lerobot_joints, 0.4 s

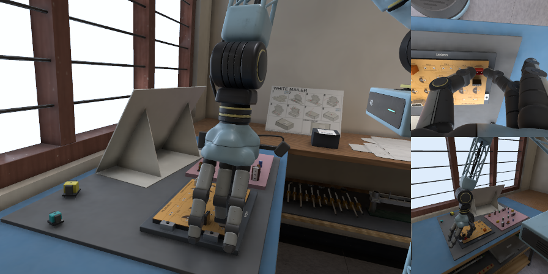R joints -16 44 28 124 -48 21 -10, 463 356 67, -1 7 -100, -4 100 7, 15, tips 0 -20 175, 30 103 174, 0 18 177, -30 95 175. Torso joints 597. Base. Camera 346 827 330, 33 -92 -23, -94 -35 6
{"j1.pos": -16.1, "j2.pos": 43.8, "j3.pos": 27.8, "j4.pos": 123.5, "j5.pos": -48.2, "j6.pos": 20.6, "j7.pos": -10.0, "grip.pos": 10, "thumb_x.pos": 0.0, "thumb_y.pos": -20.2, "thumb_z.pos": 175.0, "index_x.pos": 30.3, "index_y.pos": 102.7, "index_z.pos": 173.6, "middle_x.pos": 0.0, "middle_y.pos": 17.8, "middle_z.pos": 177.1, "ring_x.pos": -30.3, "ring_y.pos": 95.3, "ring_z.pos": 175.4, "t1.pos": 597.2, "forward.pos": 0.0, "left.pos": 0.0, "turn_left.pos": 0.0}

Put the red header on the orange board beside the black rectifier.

{"j1.pos": -16.6, "j2.pos": 44.4, "j3.pos": 27.1, "j4.pos": 123.2, "j5.pos": -48.6, "j6.pos": 20.1, "j7.pos": -9.6, "grip.pos": 0, "thumb_x.pos": 0.0, "thumb_y.pos": -13.2, "thumb_z.pos": 172.5, "index_x.pos": 30.3, "index_y.pos": 108.6, "index_z.pos": 169.8, "middle_x.pos": 0.0, "middle_y.pos": 5.8, "middle_z.pos": 172.8, "ring_x.pos": -30.3, "ring_y.pos": 94.9, "ring_z.pos": 175.5, "t1.pos": 597.2, "forward.pos": 0.1, "left.pos": 0.0, "turn_left.pos": 0.0}
